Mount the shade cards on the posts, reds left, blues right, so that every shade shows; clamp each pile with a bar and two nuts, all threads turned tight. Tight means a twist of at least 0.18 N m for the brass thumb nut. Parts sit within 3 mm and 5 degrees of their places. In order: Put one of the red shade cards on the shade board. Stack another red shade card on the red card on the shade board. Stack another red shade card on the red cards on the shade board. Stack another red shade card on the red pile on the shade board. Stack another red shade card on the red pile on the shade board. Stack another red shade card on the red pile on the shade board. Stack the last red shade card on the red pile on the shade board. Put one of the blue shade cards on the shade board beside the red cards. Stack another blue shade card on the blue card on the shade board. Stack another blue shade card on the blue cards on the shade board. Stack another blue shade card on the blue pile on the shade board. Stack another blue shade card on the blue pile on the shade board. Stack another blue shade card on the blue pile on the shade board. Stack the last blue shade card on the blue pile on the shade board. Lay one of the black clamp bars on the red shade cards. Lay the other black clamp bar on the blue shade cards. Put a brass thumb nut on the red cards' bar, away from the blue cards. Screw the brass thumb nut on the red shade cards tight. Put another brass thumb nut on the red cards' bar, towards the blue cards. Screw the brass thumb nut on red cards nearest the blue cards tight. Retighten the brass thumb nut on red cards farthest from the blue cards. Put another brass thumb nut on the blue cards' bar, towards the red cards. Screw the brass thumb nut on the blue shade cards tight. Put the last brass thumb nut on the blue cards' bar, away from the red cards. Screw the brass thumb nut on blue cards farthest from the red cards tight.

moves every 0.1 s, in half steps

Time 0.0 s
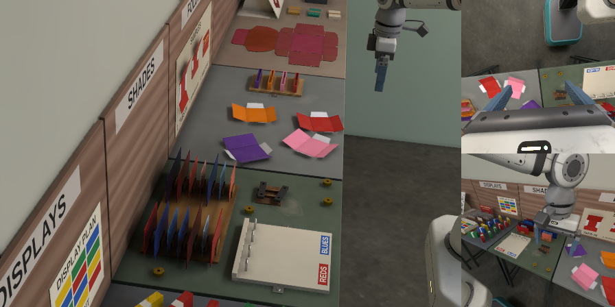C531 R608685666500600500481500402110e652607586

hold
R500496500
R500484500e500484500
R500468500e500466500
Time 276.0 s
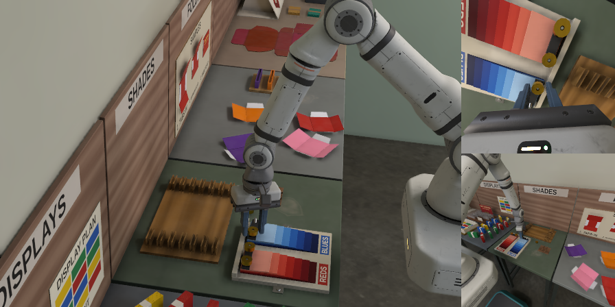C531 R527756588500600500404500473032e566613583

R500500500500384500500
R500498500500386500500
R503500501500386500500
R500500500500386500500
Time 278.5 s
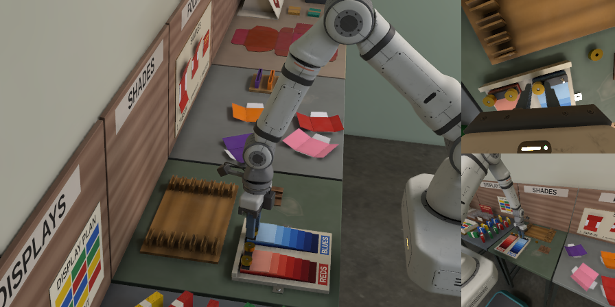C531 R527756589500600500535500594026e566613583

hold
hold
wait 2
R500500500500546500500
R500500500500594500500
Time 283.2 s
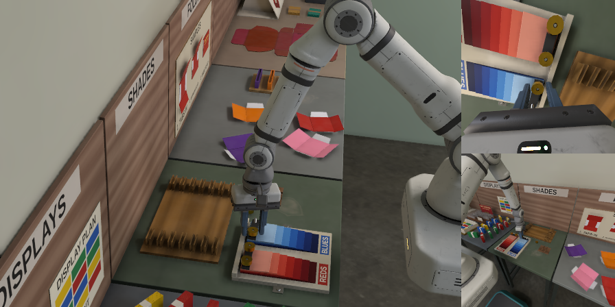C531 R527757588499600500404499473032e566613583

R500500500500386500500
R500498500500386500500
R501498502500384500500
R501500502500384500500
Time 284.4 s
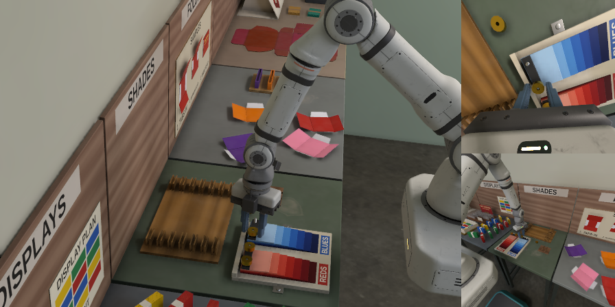C531 R527756588500600499594500465032e566613583

R500500500500384500500
R500500500501386502500
R500500500501386502500
R500500500500386500500
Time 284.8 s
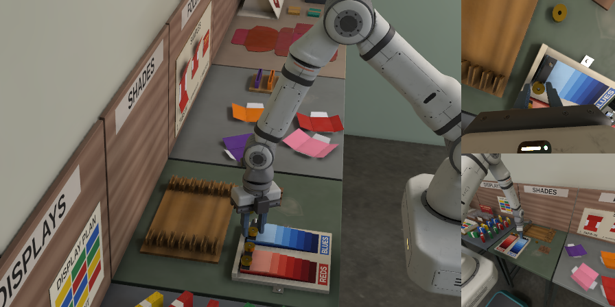C531 R527757588499600500588501547032e566613583

R500498500500386500500
R500498500500394500500
R500500500500432500500
R500500500500474500500
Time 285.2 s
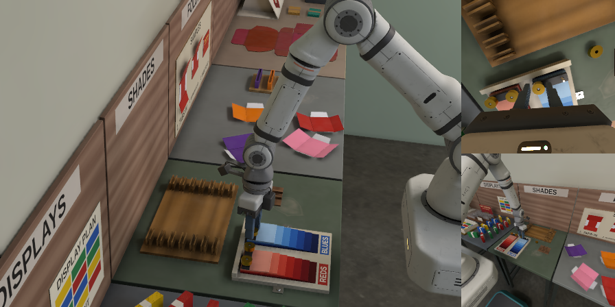C531 R527756588500600500537500593032e566614583

hold
R500500500500500500468
hold
R500500500
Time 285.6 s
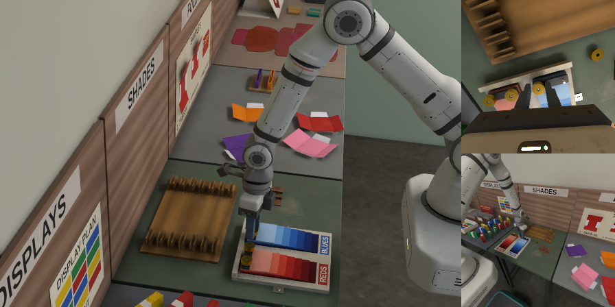C531 R527757589500600500535500594026e566614583

hold
hold
hold
R499498498500546500500
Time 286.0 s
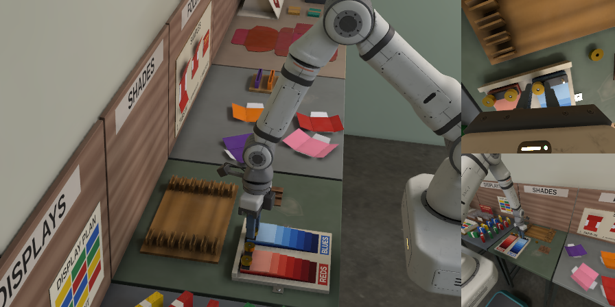C531 R527757589500600500538500592024e566614583

R499498498500592500500
R499498498500612500500
R499498498500614500500
R499498498500614500500
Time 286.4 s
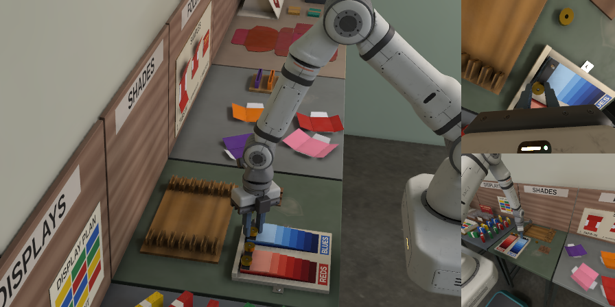C531 R527757589500600500588500547024e566614583

R499498498500612500500
R499498498500612500500
R499498498500614500500
R499498498500614500500
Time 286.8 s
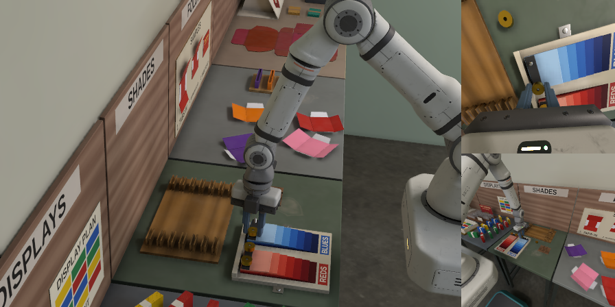C531 R527757589499600500591500458024e566614583

R499498498500614500500
R499498498500614500500
R499498498499614498500
R497498499499614498500
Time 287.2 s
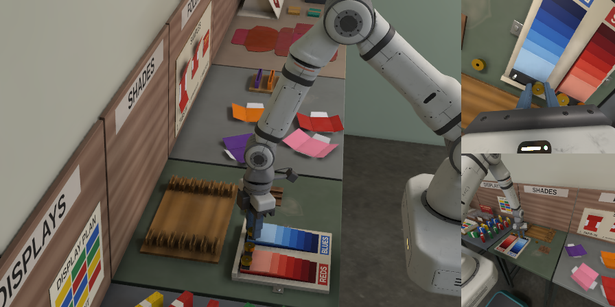C531 R527757589499600500541500409024e566613583

R497498499500614500500
R497498499498614501500
R497498499498614501500
R497498499498614501500
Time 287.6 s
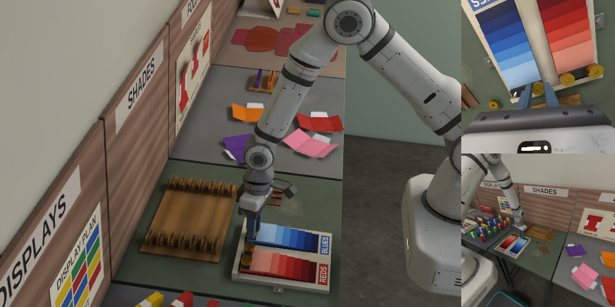C531 R527757588500600500452500412024e566614583

R497498499498614501500
R497498499500614500500
R498498501500614500500
R498498501498614501500
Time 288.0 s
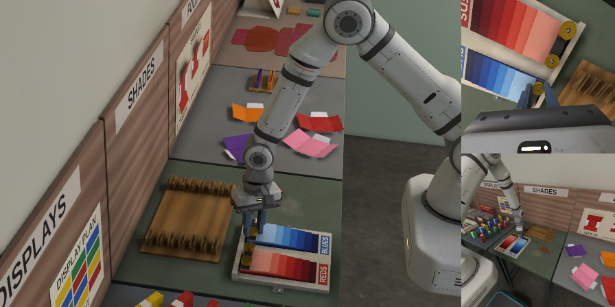C531 R527757588500600500403500476024e566614583

R498498501500614500500
R498498501500614500500
R498498501500612500500
R498498501500612500500
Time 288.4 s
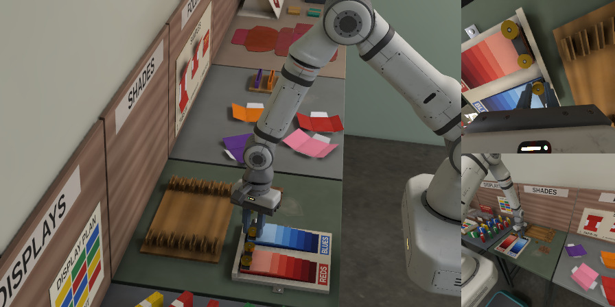C531 R527757588500600500416500554024e566614583

R500498500500614500500
R500498500500614500500
R500498500500608500500
R500498500500582500500
